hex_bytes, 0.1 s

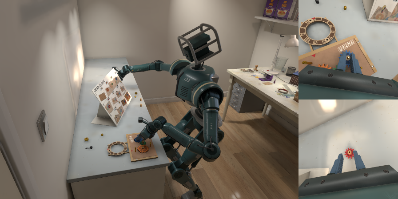R -333 769 1646, -70 72 3, 4 0 100, 32. L -51 803 959, -59 75 29, 42 -2 91, 14. Base. Camera 836, 1 49 87, 100 -2 0

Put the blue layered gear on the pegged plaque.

7F880682D800800800B58800800800800800800FF0800800800
